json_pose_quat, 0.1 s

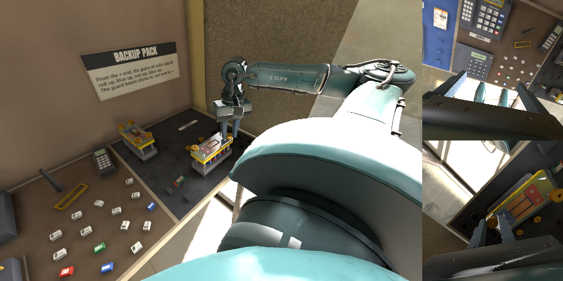R 303 -463 99, 0 0 -100, 59 81 0, 27. L 467 104 283, 0 0 -100, 0 -100 0, 110. Base. Head -53 39. Camera 81 -68 439, 47 -62 -63, -80 -61 0
{"right": {"position": [0.303, -0.463, 0.099], "rotation": [0.001, 0.308, 0.951, 0.001], "gripper": 0.027}, "left": {"position": [0.467, 0.104, 0.283], "rotation": [0.000, 1.000, 0.001, 0.000], "gripper": 0.110}, "base": [0.000, 0.000, 0.000], "head": [-0.921, 0.686]}

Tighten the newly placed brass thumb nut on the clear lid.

{"right": {"rotation": [0.001, 0.068, 0.998, 0.001]}, "left": {"position": [0.467, 0.105, 0.283]}}
